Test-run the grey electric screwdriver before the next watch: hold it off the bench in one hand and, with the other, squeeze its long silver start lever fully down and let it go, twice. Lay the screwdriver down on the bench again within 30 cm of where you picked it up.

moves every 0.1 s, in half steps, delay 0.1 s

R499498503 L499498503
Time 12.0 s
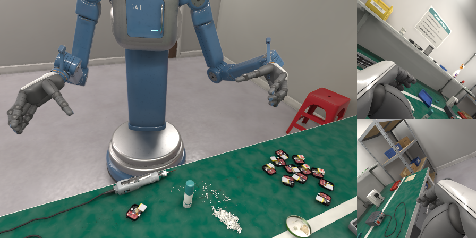C535 R396621413542539418410508457136t521485675i530648677m506649678r482650673l460647646e368653568 L581600451417520449450510586137t521515675i530352677m506351678r482350673l460353646e578648596

hold
Ri501500500m501500500r500485502l500497502
R498498501i503500500m502500500r501441491l502469509
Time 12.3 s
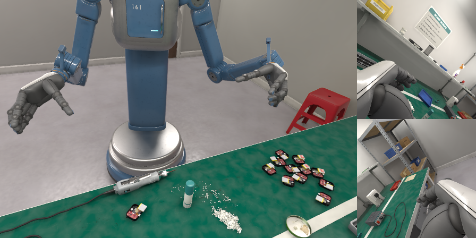C535 R396621413542539418410508457136t521485675i530648677m506649678r482646673l460646646e368654568 L581600451417520449450510586137t521515675i530352677m506351678r482350673l460353646e578648596

Ri503500500m503500500r502417458l509424494
Rr503431425l510415454
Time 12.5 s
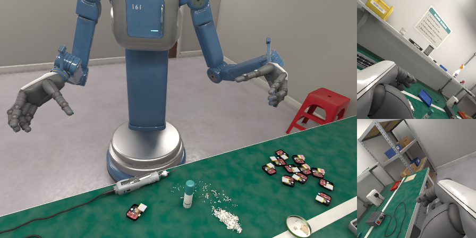C535 R396621413543539418410508457136t521485675i533648677m508649678r484572645l467586649e368653568 L581600451417520449450510586137t521515675i530352677m506351678r482350673l460353646e578648596

Rr502470436l506447436
Rl501486452
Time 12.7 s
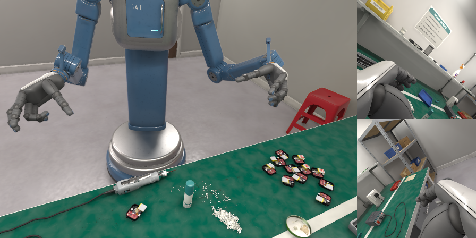C535 R396621413543539418410508457136t521484675i533648677m509649678r485556603l470553607e368654568 L581600451417520449450510586137t521515675i530352677m506351678r482350673l460353646e578648596

Rr501500492l500501482
Rr501500497l501500495
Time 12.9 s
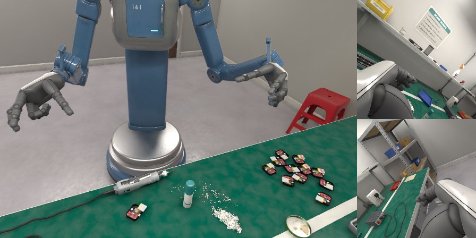C535 R396621413542539418410508457136t521484675i533648677m509649678r486557596l469554590e368654568 L581600451417520449450510586137t521515675i530352677m506351678r482350673l460353646e578648596

Rl501500497 Li499500500m500502500
Li497500500m500527498r500515502l500503502
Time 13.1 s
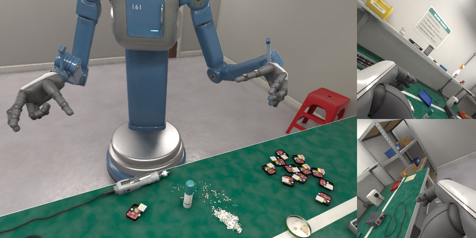C535 R396621413542539418410508457136t521484675i533648677m509649678r486557594l470554588e368654568 L581600451417520449450510586137t521515675i530352677m506351678r482350673l460353646e578648596

Rl501501498 Li494500500m501563479r501559491l502532509
Rl501501498 Li493500499m502576446r502583458l508576494
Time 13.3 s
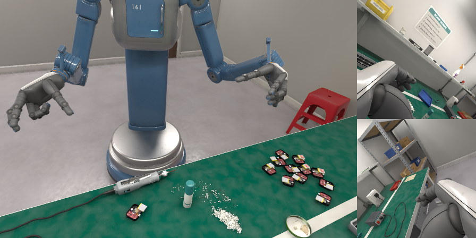C535 R396621413542539418410508457136t521484675i533648677m509649678r486557594l470554587e368653568 L581600451417520449450510586126t521516675i527352677m506385673r482375674l461363651e578648596

Lm503553440r503569425l510585454
Rl500501499 Lm502521458r502530435l507552436
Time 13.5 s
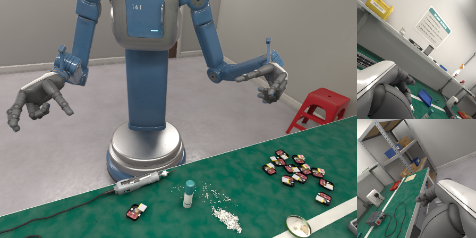C535 R396621413542539418410508457136t521484675i533648677m509649678r486557594l470555585e368653568 L581600451417520449450510586100t521516675i522356678m508433627r484438628l468432636e578648596

Lm501504484r501505467l501513451
Lm500502491r501500492l500499482
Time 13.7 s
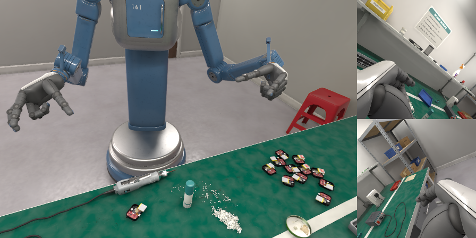C535 R396621413542539418410508457136t521484675i533648677m509649678r486557594l470555585e368653568 L581600451417521449450510586097t521516675i522357678m509438612r485443596l469446593e578648596

Ri501498501 Li500499500m500500494r501500498l501499493
R504498498500496500500t500504501i501493501m500496500 L488494499502502499500t500497501i500502500l501499496
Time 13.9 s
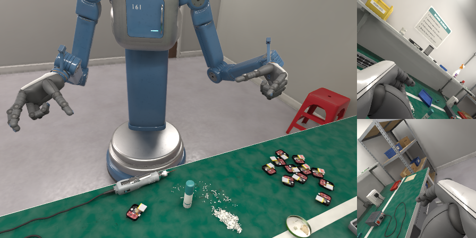C535 R396621413542539418410508457136t521484675i533648677m509649678r486557594l470555585e368653568 L581600451417520449450510586097t521516675i522357678m509438607r486443595l469446588e578648596

R513498494499492503500t500507502i500490501m500493500 L476490495505504496500t500493501i500506500
R524498485499484507500t500509501i500490500m500490500 L456486491507506492500t500490501i500509500
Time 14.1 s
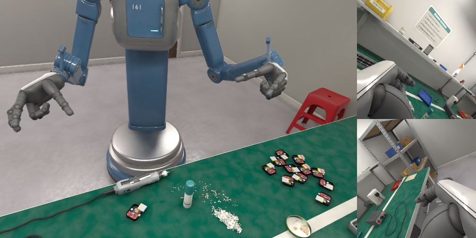C535 R398621412545539420412507454131t521489677i534639678m509644678r486557594l470555585e367653568 L578599450416523451452509587089t522510677i522362678m509438606r486443594l470445585e579647595

R536498477500476511500t500510501i500491500m500490500 L441482487510506489500t500490501i500509500
R545498473501470513500t500510500i500490500m500489500 L426478483510506484500t500490500i500509500
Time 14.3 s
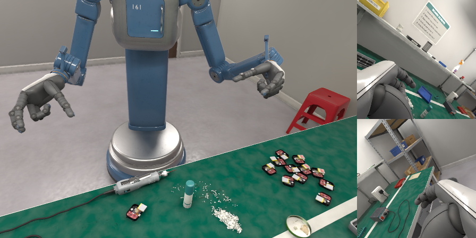C535 R402621409550542424416504446117t522496677i534633678m509637678r486557594l470555585e363652565 L572598449416528454454507588080t522504677i522368678m509438606r486443594l470445585e582646594

R550500471499466513500t500510500i500490500m500489500e434466451 L416476479508506479500t500490500i500510500
R554498469499464513500t500509500i500490500m500489500e429460444 L410476479506506473500t500489500i500510500
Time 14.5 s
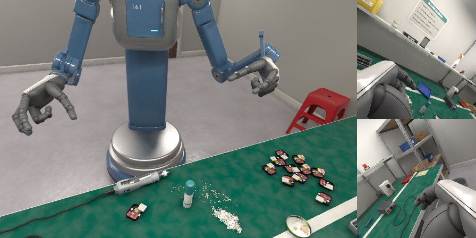C535 R407621407555544429421500439107t522501677i534628678m509631678r486557594l470555585e357649560 L565597447417534456456508589072t522498677i522373678m509438606r486443594l470445585e586644591

R556498468500464515500t500509500i500490500m500490500e432456436 L410476479502504471500t499490500i499510500
R558498467500464515500t500509500i500489500m500490500e438454431 L413476482499500470500t500489500i500505500
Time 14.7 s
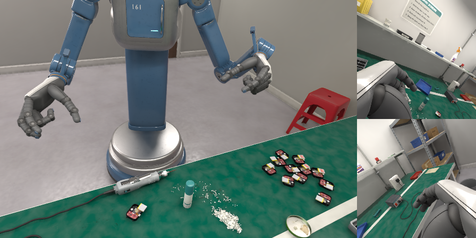C535 R413621404561547436429497430095t522507677i534621678m509624678r486557594l470555585e350644554 L556595445420543458458511590062t521492677i522379678m509438606r486443594l470445585e588643586

R558500467500464515500t500509500i500496500m500490500 L417480482497498469500t500490500i500505500
R558500467500464515500t500509500i500496500m500495500 L423482484495496469500t500498500i500505500m500500499r500500499l500500499e491504445
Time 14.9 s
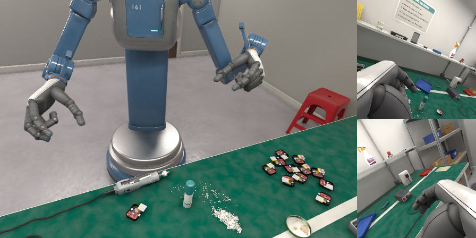C535 R419622400566550444439493421083t522513677i534615678m509618678r486557594l470555585e345640547 L548594443426551456459517590054t521485677i522382678m509438606r486443594l470445585e589643581

R558500467500462515500t500507500m500495500 L429484484493494470500t501486499i501519498m500501496r500499496l500500497e482508445
R558500467500462515500t500507499i500493499m500495499r500501498l500500498 L434486486491494471500t500499500i500501500m500501500r499500500l501500500e478510446
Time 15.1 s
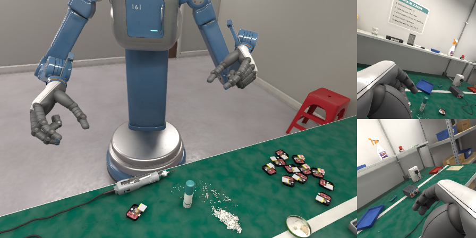C535 R426622397570554453450490414076t522518677i534614678m509615678r486557594l470555585e340634539 L541593441433558454459523588047t522482677i522390678m509438604r486443593l470445584e587643576

R556500468499464513500t500498500i500499500m500499500r499500500l500500499 L437488487491494471500t500495500i500502500m500500501l501500500
R559500469499464513500t499500500m501500500 L441490487491492471500t499504500i499491501r500500502l500500501
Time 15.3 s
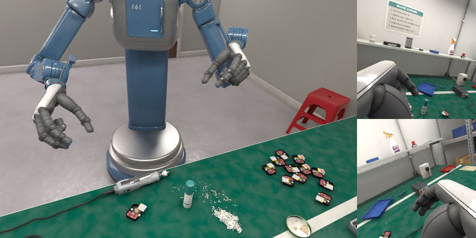C535 R432623394572558462462488408070t522520677i534611678m509612677r486557593l470555584e337629531 L535592440440563450460530586044t522479677i522389678m509439605r486443593l470445584e585644570

R560502468500464515500t500499500r500500501l500500501 L446490487490490472500
R560502468500464515500 L449492488490490472500
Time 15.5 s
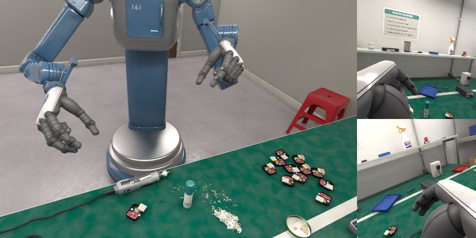C535 R438624391573562472474487404073t521519677i534613678m509613678r486557594l469555584e336623523 L530591438449567446460537584047t521480677i521386678m509438605r486443594l469445584e582645566

R560504468500464515500 L450494487490490472500
R560506468500464515500 L451494489490490472500
